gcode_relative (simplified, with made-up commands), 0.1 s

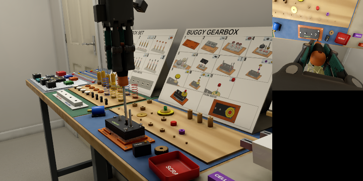R 672 -109 206, 0 1 -100, -47 -88 -1, 30. Camera 213 -556 291, 73 64 -24, 65 -76 -6

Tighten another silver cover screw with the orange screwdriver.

G91 G1 X0.2 Y-1.4 Z0.0 A-0.4 B-0.3 C11.6 S20.9
